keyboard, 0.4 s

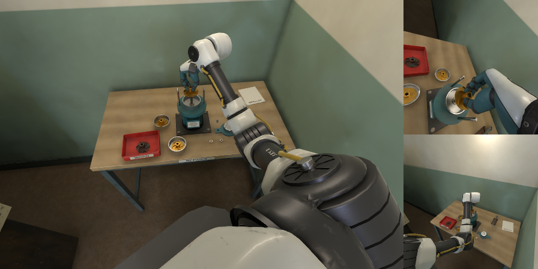R -46 501 603, 0 100 0, -81 0 59, 9, tips 16 32 124, 25 56 125, 6 57 126, -10 42 56, -22 42 51. Base. Head -36 54. Camera 732, 0 81 59, 100 0 0

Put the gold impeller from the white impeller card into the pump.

> f45 s1 x9
